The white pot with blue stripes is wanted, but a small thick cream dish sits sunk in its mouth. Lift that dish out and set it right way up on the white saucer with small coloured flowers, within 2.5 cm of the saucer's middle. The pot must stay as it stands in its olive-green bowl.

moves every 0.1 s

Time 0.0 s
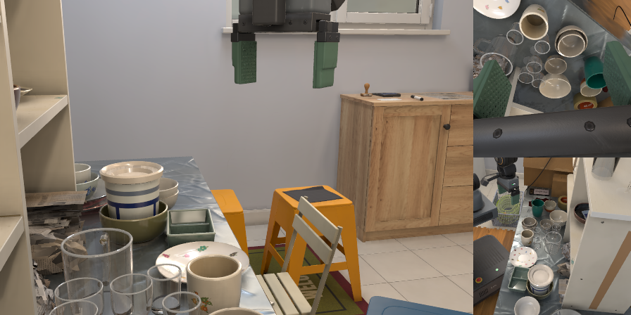C513 R513512392500600500584500446094e590458356

R500501500500500500460
R495505506500499501460
R486510517501498502460
R478516527502497504460
R473520533503496505460
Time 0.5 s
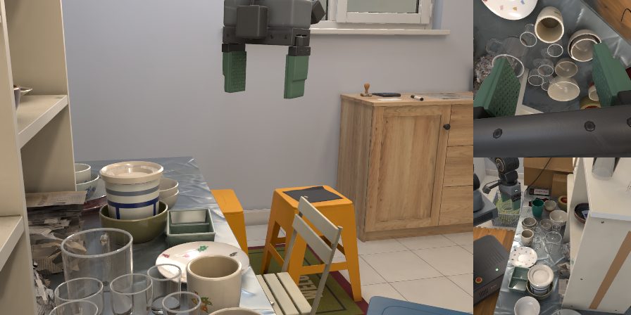C513 R506517400496600501586504449070e584459359

R470522537503495505460
R468523540503495506463
R467523540503495506500
R468523540503494506500
R467524540503494506500
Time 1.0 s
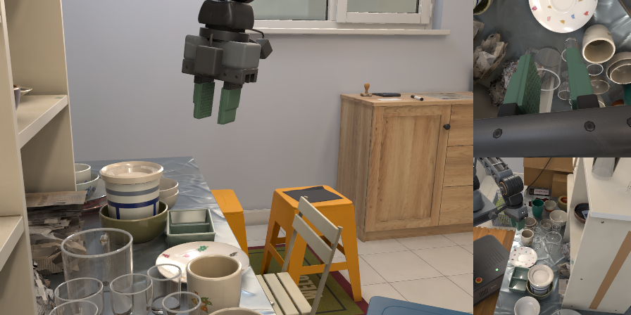C513 R489528421486599505590515458028e568466372

R467524540503495506500
R467524540503495506500
R468525540503495506500
R469526538503495507500
R472527534503495506500
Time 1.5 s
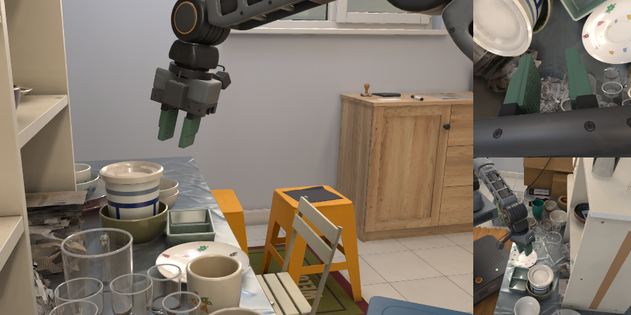C513 R472541442475597508591526468028e553481386

R477525528503497504500
R482523523
R488516514
R495508506
hold
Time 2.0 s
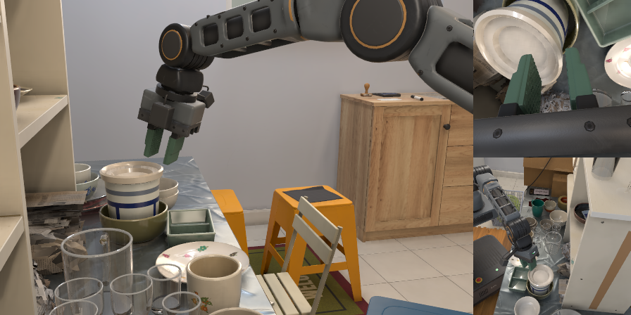C513 R465549450473596509591529470028e546494394

hold
R499502499
R497509496
R494517494
R495520496
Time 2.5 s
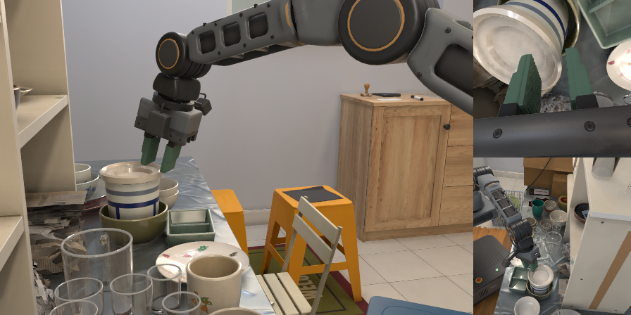C513 R464554448473596509591529470028e545495394

R498517498
R501510500
hold
hold
R500501500500500500472
hold
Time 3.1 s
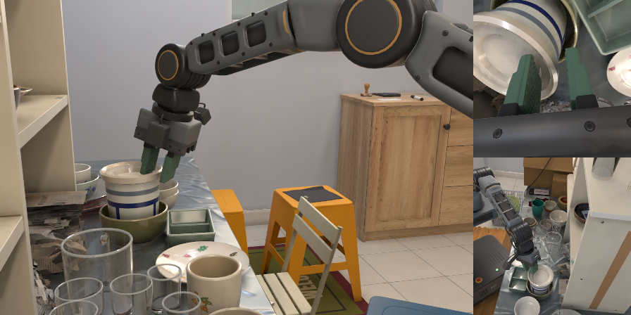C513 R464557448473596509591529470028e544496394

hold
hold
hold
hold
hold
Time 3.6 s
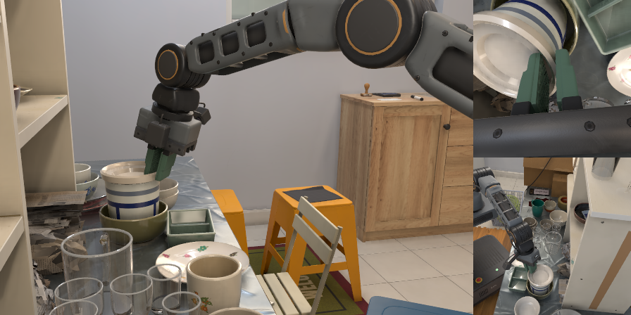C513 R464557448473596509591529470012e544496394

hold
R500495499
R501488498
R507482493500499500500
R514483486500498500500
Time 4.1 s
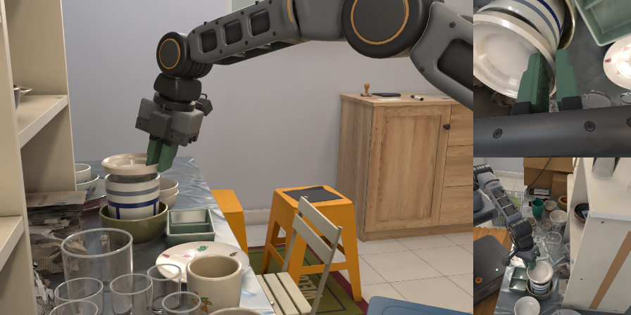C513 R466552446473596509591529471011e546493393

R523491477500497500500
R530500469500496499500
R534505465499496498500
R535506464499496498500
R536509464499496498500
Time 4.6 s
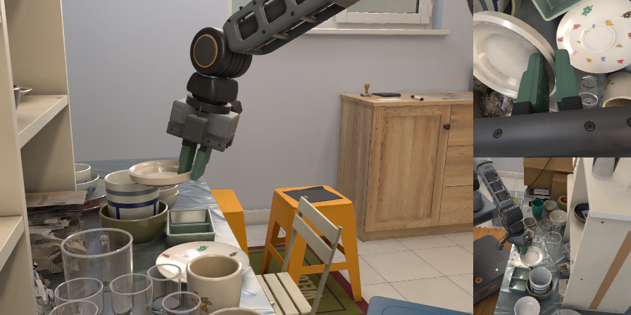C513 R482552430474596507594527477011e558475382

R535512464499496498500
R532521467499496498500
R527531472500496498500
R519537480500496498500
R512538488
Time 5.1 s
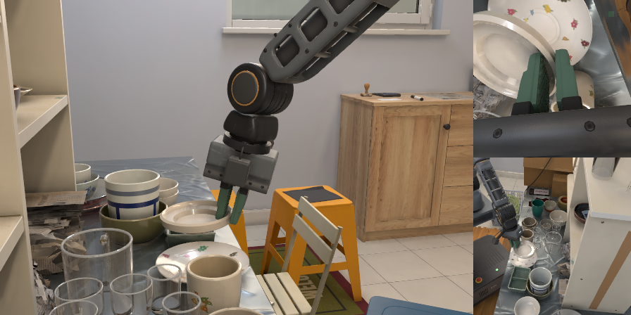C513 R497566415477597505596523484011e565468375

R506534495499499500500
R502527498
R500515499
hold
hold
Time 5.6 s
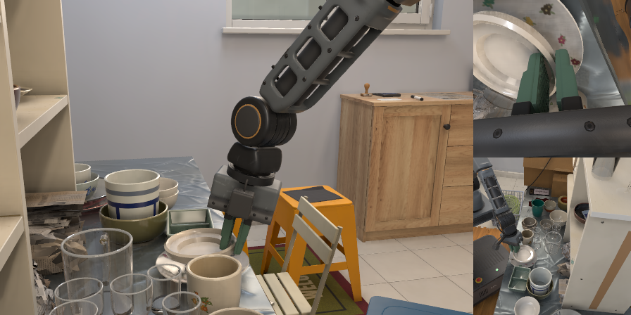C513 R497575414477597504596523484011e561471378

hold
R501507501
R501513501500499499500
R501513501
R500510500
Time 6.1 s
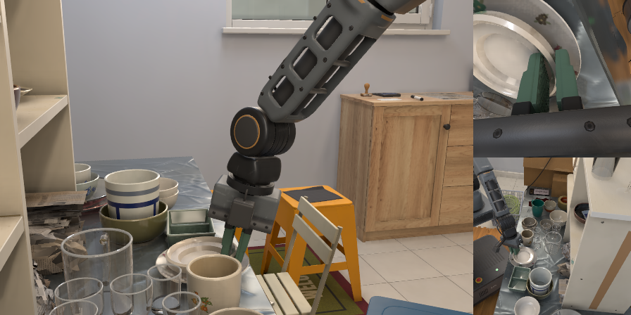C513 R498580415478598503596522485011e559473379

hold
R500503500
R500501500
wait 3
R500501500
hold
hold
R500502500500500500510
R500502500500500500506
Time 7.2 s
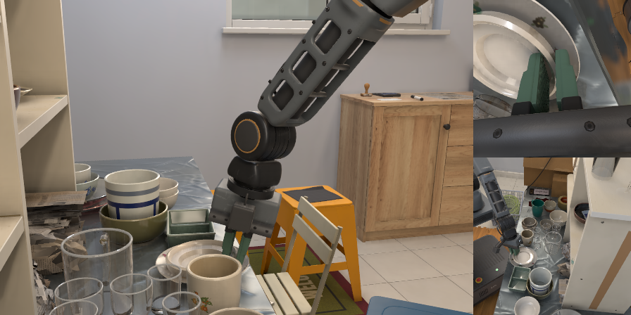C513 R498581414478597503596522485012e559473379

hold
hold
R500498500
R501491500
R502483499501500500540
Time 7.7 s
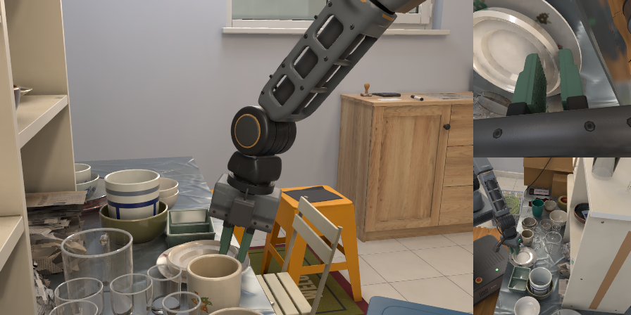C513 R498578415478597504596522485017e560473379

R504477499500500500540
R506472499500500500540
R510469499500500500540
R514470498500500500540
R515473498500500500540
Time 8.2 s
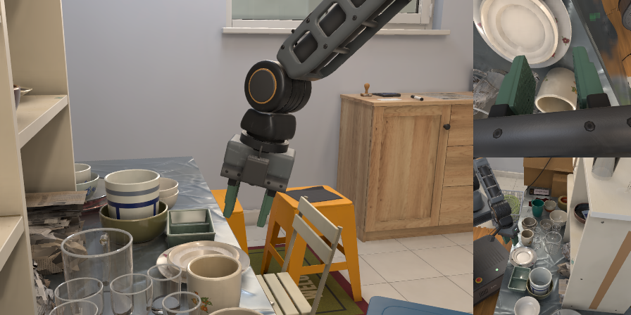C513 R503562414478597504596523485045e569465373

R511481498500500500540
R505492499500500500540
R501500500499500499536
hold
R499502500500500500500
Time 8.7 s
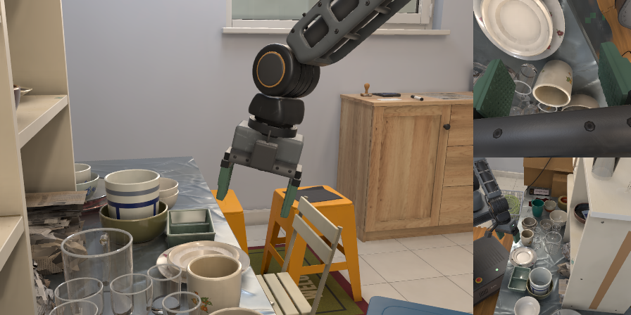C513 R505558413478598503596522485090e573463371

hold
hold
hold
hold
hold
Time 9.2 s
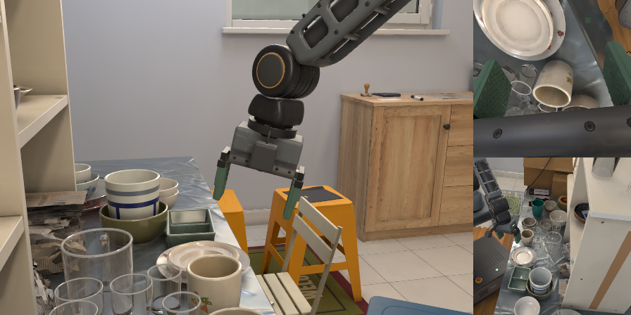C513 R505558413478597504596522485094e573463371

hold
hold
hold
hold
hold
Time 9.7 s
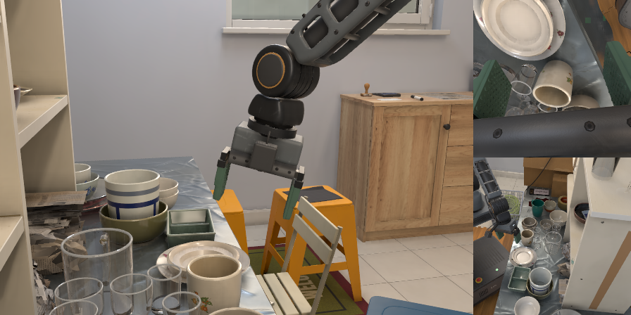C513 R505558413478597504596522485094e573463371

done
